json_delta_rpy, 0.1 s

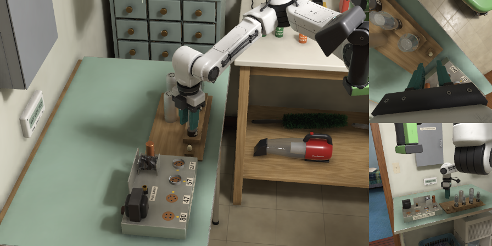R 766 -223 134, 0 0 -100, -64 77 0, 32. Base. Camera 943 1233 1270, -9 -79 -61, -99 12 -1

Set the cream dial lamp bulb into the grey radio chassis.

{"arm": {"position": {"x": 0.3, "y": -0.3, "z": -20.5}, "grip": 0.30}}
